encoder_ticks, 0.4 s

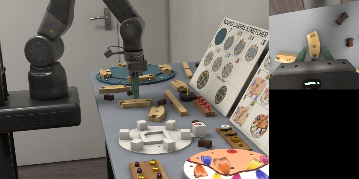R joints 18 30 114 0 36 -16, 366 -168 51, 0 1 -100, 5 100 1, 55. Torso joints 487. Base. Camera 161 -1666 488, 13 95 -27, 99 -15 -5
2255,2389,3345,2053,2459,1869,55,487,0,0,2048

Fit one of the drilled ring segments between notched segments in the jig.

2254,2400,3348,2050,2443,1870,55,487,0,0,2048
